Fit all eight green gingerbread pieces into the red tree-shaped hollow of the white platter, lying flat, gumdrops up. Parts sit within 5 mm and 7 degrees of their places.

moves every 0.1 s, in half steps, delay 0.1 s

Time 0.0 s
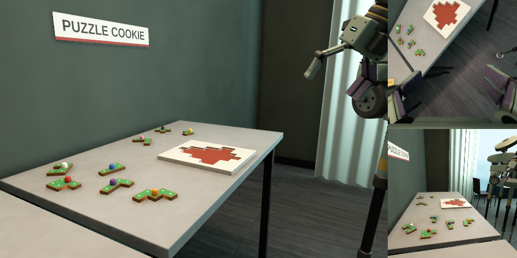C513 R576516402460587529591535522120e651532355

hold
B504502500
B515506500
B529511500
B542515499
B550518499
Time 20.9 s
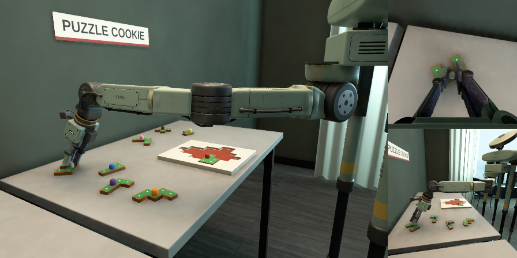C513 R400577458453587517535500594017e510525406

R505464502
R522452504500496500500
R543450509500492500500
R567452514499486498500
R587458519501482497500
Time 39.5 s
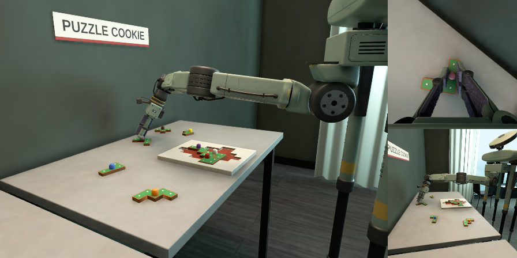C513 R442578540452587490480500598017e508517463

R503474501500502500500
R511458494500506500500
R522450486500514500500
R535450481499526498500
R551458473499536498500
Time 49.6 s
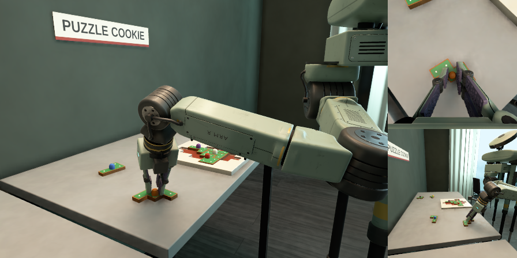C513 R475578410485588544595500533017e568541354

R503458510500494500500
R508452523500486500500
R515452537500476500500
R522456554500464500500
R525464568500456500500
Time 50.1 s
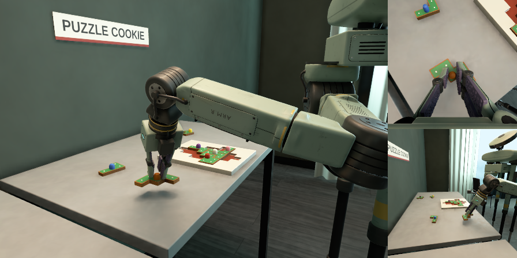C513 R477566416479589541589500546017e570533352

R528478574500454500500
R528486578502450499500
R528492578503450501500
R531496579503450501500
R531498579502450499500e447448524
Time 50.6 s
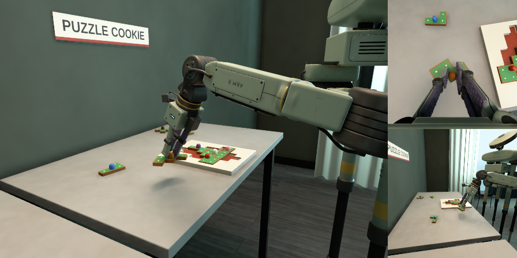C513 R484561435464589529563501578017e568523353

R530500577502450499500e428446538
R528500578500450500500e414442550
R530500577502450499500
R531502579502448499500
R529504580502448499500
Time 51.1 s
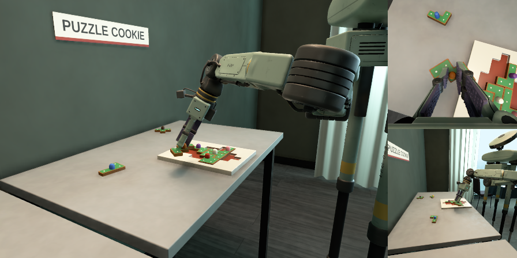C513 R493561459454589507516500599017e542504369

R528506578500450500500
R529510575500450500500
R527514567500454500500
R522516559502464499500
R518516547502472499500
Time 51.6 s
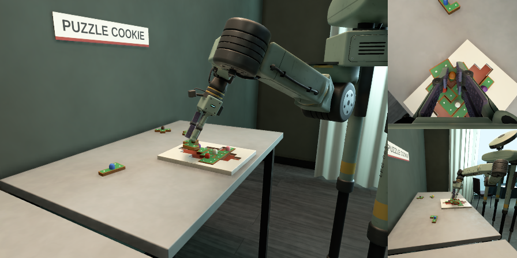C513 R501564479455588486471500596017e520494401

R512516532502480499500
R508514519500488500500
R503512510500494500500
R500508504
R500506500
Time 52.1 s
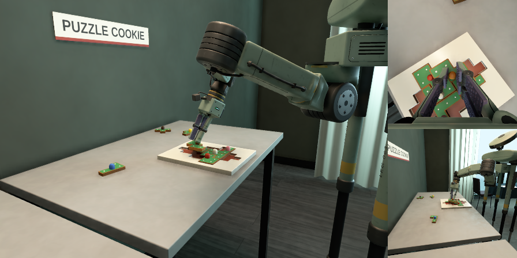C513 R504567485458588480458500591017e515495410

hold
R500502500500498500500
hold
hold
hold
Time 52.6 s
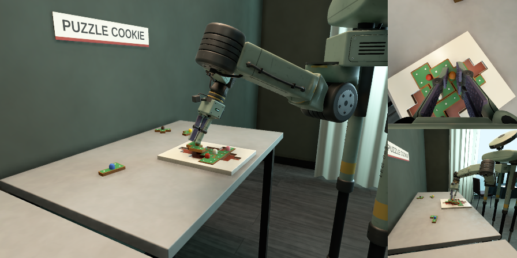C513 R504568485458589480457500590017e515495410

R499502498
R499506498
R499510498
R498510501
R498510501
R500512500
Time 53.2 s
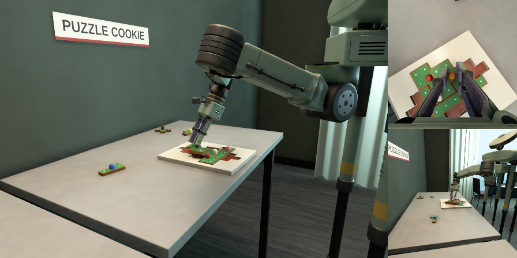C513 R503570485458589480457500590017e515496410

R500512500
R500510500
R503508501
R504506500
R504506500
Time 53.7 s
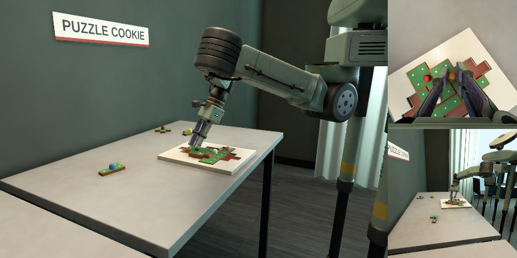C513 R503573485458589480457500590017e514497411

R503506501
R500508500
R500510500
R500508500
R500504500
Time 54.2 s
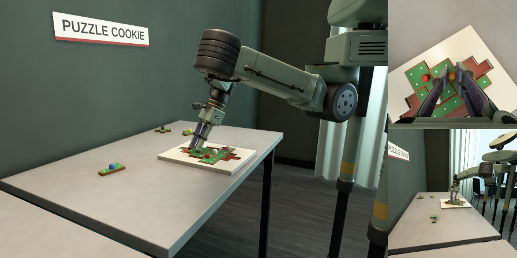C513 R504575485458589480457500590017e514498411

hold
hold
R500500500500500500513
hold
hold
hold
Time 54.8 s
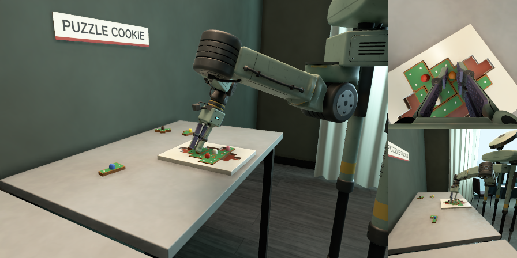C513 R504576485458589480457500590023e513498411

hold
hold
R500492500
R497478499
R486464494500502500500
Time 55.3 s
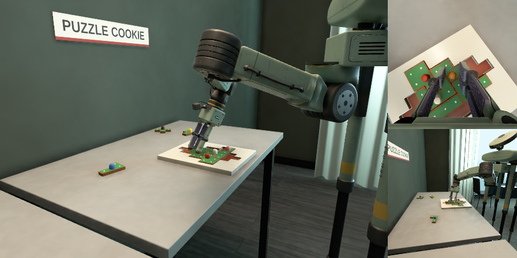C513 R504574485458589480457500590030e514498411

R469458485500506500500
R446460474500510500500
R422464464501514502500
R407472457501516502500
R398482452500518500500
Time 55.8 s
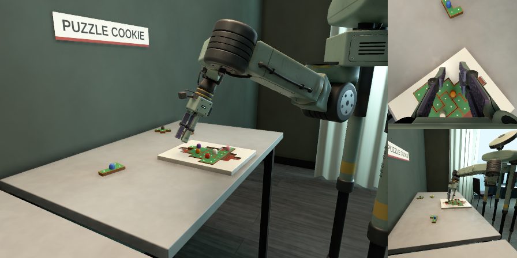C513 R490564479456588484465500594030e519495401

R390490450498522501500
R392496451499522503500
R390502450499520503500
R390510450501520502500
R395516452501520502500
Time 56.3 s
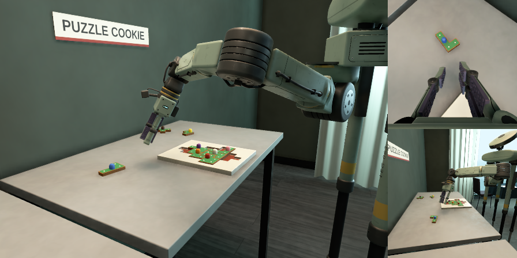C513 R459562465454588492484500599030e525500388

R407522457499518503500
R419526463500516504500
R438530472501512502500
R458528481501508502500
R475526491501506502500
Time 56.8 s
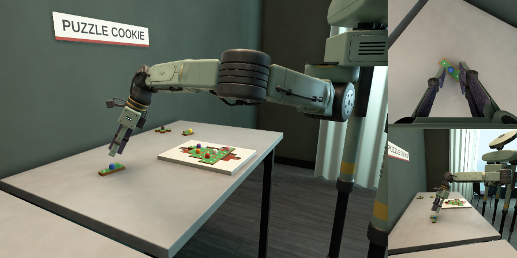C513 R436569454452588500499500600030e524510385

R487520498
R496512500
hold
R501502502
hold
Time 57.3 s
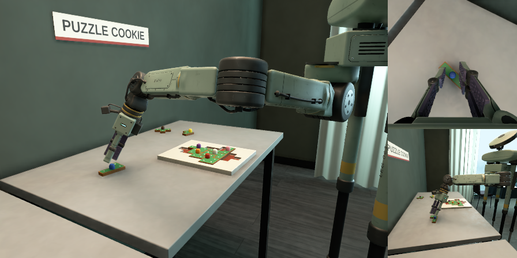C513 R434572454452588501500499600030e523512385

hold
hold
R500512500
R501526502498500501500
R501526502
R500514500
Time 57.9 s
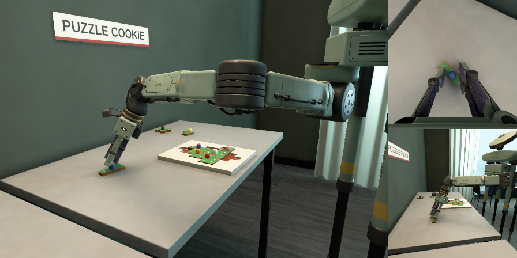C513 R435576454452588500500500600030e523514385

R500506500
hold
hold
hold
R499500498500500500484
hold
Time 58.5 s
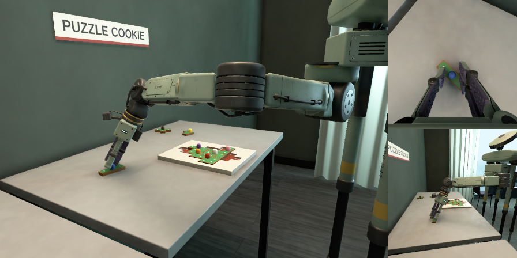C513 R434577454452587500500500600029e523514385

hold
hold
hold
hold
R501490502500500500495
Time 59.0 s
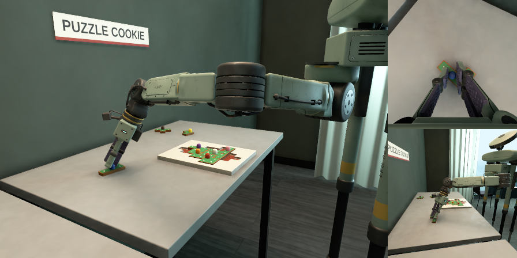C513 R434577454452587500500500600017e523514385

R503474501500502500500
R513458507500506500500
R528448515500512500500
R550452526500522500500
R570456538500532500500
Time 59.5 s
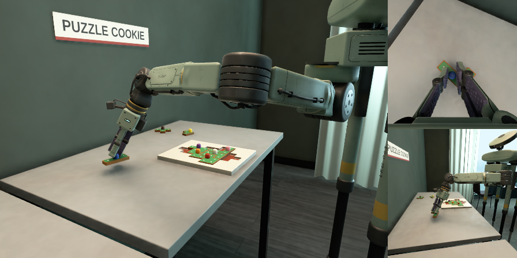C513 R441567457452587505510500599017e526509383

R586466547499540498500
R596476553501546497500
R600486556502546499500
R602494555502546499500
R602498555499548498500
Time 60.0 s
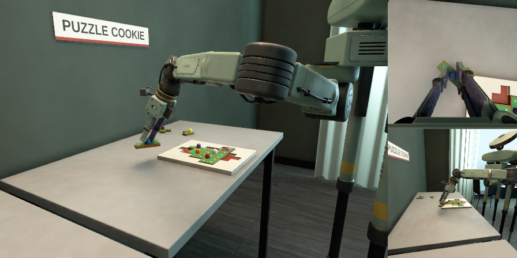C513 R467561471457587524549501587017e534507375

R602500555499548498500
R602502555501546497500
R602502557501548497500
R602504557502548499500
R602508555502546499500
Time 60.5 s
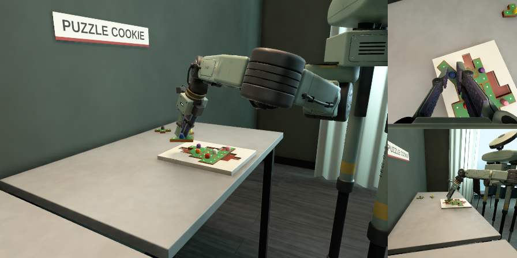C513 R492561484470588538579501561017e535509374

R599512554501546497500
R587514549499542498500
R577518543500536500500
R560518532502528499500
R538516521502518499500
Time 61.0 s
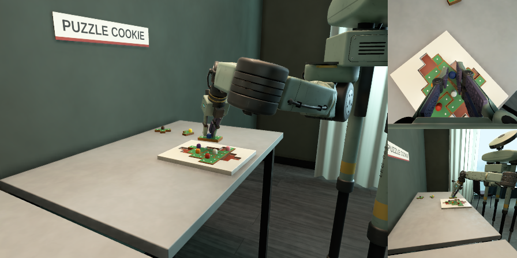C513 R517565498488587547597500525017e528514379

R523514513500512500500
R513512507
R505510502
hold
R500502500
